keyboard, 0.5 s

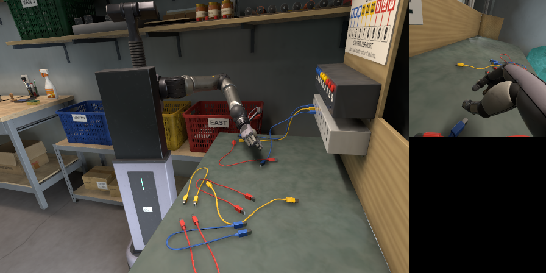R 197 429 875, 54 75 -38, -36 -20 -91, 11, tips 13 23 105, 13 56 105, 6 36 62, -8 34 55. Base. Camera 521, -3 39 92, 100 7 0

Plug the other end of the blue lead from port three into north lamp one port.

> d11 f24 w47 k3 q14 j3
